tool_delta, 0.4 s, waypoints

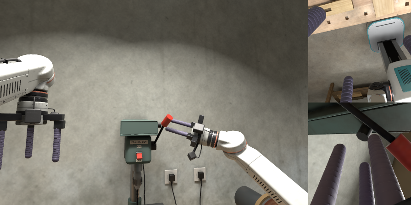R 69 39 637, -89 -25 37, -44 34 -83, 37. L -342 113 416, 0 100 0, 98 0 19, 116. Camera 1498, 0 -10 99, 100 0 0

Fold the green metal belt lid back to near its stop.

R501499541500500500500 L501498501500500500500
